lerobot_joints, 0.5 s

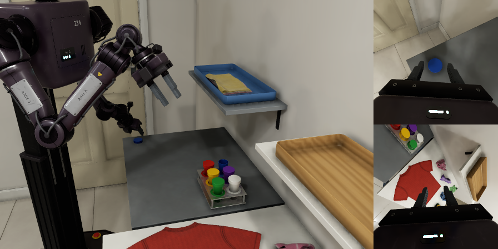R joints 27 3 -26 119 -2 -109 -64, 539 -74 482, 59 2 -81, 81 3 59, 40. L joints -52 12 -9 104 60 -47 61, 94 414 65, -4 62 -79, 100 6 0, 60. Torso joints 925. Base. Camera 917 -860 797, -35 84 -42, 92 38 -1
{"right_j1.pos": 27.0, "right_j2.pos": 2.8, "right_j3.pos": -25.9, "right_j4.pos": 118.9, "right_j5.pos": -1.6, "right_j6.pos": -108.8, "right_j7.pos": -64.1, "right_grip.pos": 37, "left_j1.pos": -51.5, "left_j2.pos": 11.8, "left_j3.pos": -9.2, "left_j4.pos": 103.8, "left_j5.pos": 60.0, "left_j6.pos": -47.2, "left_j7.pos": 60.8, "left_grip.pos": 55, "t1.pos": 924.7, "forward.pos": 0.0, "left.pos": 0.0, "turn_left.pos": 0.0}

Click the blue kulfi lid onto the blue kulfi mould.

{"right_j1.pos": 26.9, "right_j2.pos": 2.9, "right_j3.pos": -26.0, "right_j4.pos": 118.9, "right_j5.pos": -1.6, "right_j6.pos": -108.7, "right_j7.pos": -64.0, "right_grip.pos": 37, "left_j1.pos": -50.2, "left_j2.pos": 12.2, "left_j3.pos": -9.1, "left_j4.pos": 100.6, "left_j5.pos": 57.5, "left_j6.pos": -46.7, "left_j7.pos": 63.8, "left_grip.pos": 55, "t1.pos": 925.3, "forward.pos": 0.0, "left.pos": 0.1, "turn_left.pos": 0.0}
